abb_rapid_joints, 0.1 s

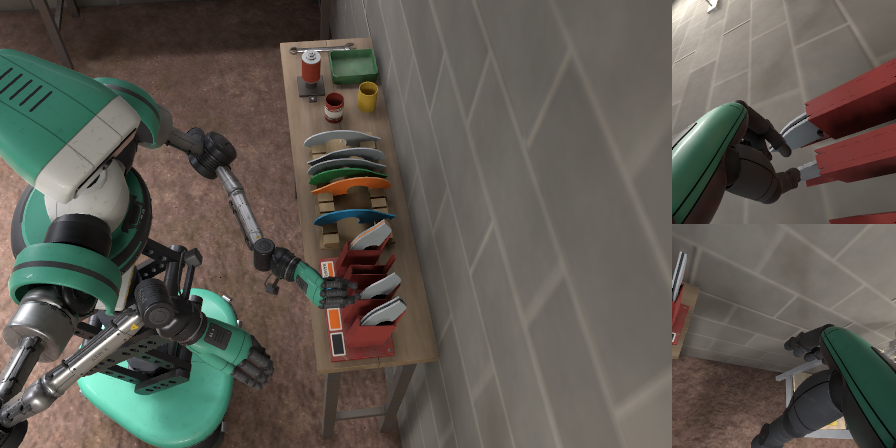R joints 32 108 9 126 99 -84 48, 368 -331 1249, 0 0 -100, 98 -21 0, 96, tips 15 -12 123, 21 106 124, 4 106 125, -13 107 122, -28 104 102. L joints 39 18 -64 97 -44 -38 7, 579 -66 993, 97 18 -16, -21 95 -24, 6, tips 15 -32 124, 16 -62 125, 6 -44 73, -10 -41 66, -22 -40 59. Torso joints 301. Base. Camera 524 -739 2384, 0 52 -85, 100 5 4
T_ROB_R: MoveAbsJ [32.1,107.9,9.0,125.7,99.0,-84.3,47.6], vmax, fine, tool0;
T_ROB_R: g_MoveTo 96.0;
T_ROB_R: Set_thumb [15.0,-12.0,123.1];
T_ROB_R: Set_index [21.1,105.6,124.2];
T_ROB_R: Set_middle [3.9,106.3,125.3];
T_ROB_R: Set_ring [-12.6,106.7,121.6];
T_ROB_R: Set_little [-28.2,104.4,102.2];
T_ROB_L: MoveAbsJ [39.3,18.3,-64.3,97.3,-43.8,-38.4,7.2], vmax, fine, tool0;
T_ROB_L: g_MoveTo 6.0;
T_ROB_L: Set_thumb [15.3,-31.9,124.3];
T_ROB_L: Set_index [15.7,-61.7,125.2];
T_ROB_L: Set_middle [6.2,-44.2,73.3];
T_ROB_L: Set_ring [-10.2,-40.5,66.0];
T_ROB_L: Set_little [-21.6,-39.6,59.0];
Set_torso [301.3];
Set_base [0.0,0.0,0.0];

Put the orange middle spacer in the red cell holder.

T_ROB_R: MoveAbsJ [32.0,108.0,9.1,125.7,99.0,-84.2,47.6], vmax, fine, tool0;
T_ROB_L: MoveAbsJ [32.9,13.3,-60.5,96.7,-58.1,-44.0,19.9], vmax, fine, tool0;
T_ROB_L: Set_thumb [15.2,-32.0,124.3];
T_ROB_L: Set_index [15.6,-61.7,125.2];
T_ROB_L: Set_middle [6.0,-44.1,73.8];
T_ROB_L: Set_ring [-10.3,-40.5,65.4];
T_ROB_L: Set_little [-21.7,-39.7,58.6];
